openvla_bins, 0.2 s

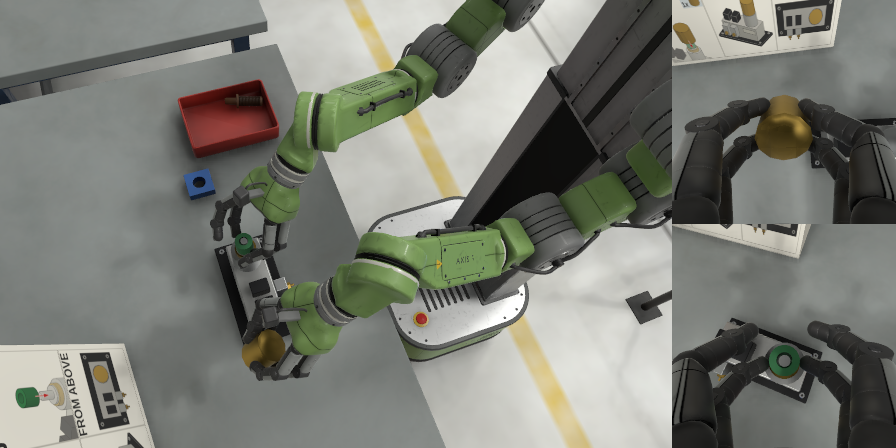R -157 33 877, -53 70 48, -68 -69 24, 45, tips 18 -31 146, 18 30 147, -18 23 145, -18 -23 144. L -102 179 769, -64 51 58, -30 -85 43, 24, tips 19 20 145, 18 -20 145, -18 -21 145, -18 21 146. Base. Camera 966, 9 -42 -91

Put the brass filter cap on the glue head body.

127 121 120 128 128 129 101 128 128 128 128 128 128 128 132 129 128 124 129 126 120 132 132 135 125 18 128 128 128 128 128 128 128 128 128 128 128 128 128 128 128
